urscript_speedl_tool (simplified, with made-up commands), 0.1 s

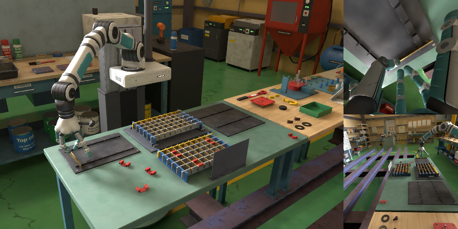R -403 652 1071, 1 100 1, -81 1 -59, 15, tips 0 -15 147, 113 -37 129, 9 13 147, -9 12 147, -112 -37 130. Base. Camera 703, 1 41 91, 100 -3 0

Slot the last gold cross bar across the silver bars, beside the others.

speedl(in_tool([-0.003, -0.004, 0.018, 0.00, 0.00, 0.00]), a=5)
rq_move(232)
set_thumb([0.000, 0.000, 0.000])
set_index([0.000, 0.000, 0.000])
set_middle([0.000, 0.000, 0.000])
set_ring([0.000, 0.000, 0.000])
set_little([0.000, 0.000, 0.000])
set_base([0.000, 0.000, 0.00])
